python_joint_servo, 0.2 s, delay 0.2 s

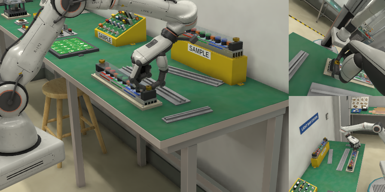R joints 24 32 77 -58 146 121, 483 -207 58, -5 4 -100, -91 41 7, 6, tips 24 47 154, 26 85 157, 9 64 89, -15 61 79, -31 60 72. Torso joints 334. Base. Camera -588 -1281 688, 64 66 -39, 71 -71 -3
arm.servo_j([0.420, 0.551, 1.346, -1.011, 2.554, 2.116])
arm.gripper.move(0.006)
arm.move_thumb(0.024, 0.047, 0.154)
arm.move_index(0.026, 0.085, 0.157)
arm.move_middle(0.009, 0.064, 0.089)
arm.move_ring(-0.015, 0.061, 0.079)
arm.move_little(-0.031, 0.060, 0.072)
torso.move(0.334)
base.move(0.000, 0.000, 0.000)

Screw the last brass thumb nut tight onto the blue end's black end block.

arm.servo_j([0.536, 0.535, 1.369, -0.666, 2.430, 2.551])
arm.gripper.move(0.000)
arm.move_thumb(0.027, 0.055, 0.151)
arm.move_index(0.027, 0.076, 0.152)
arm.move_ring(-0.014, 0.061, 0.079)
arm.move_little(-0.030, 0.059, 0.072)
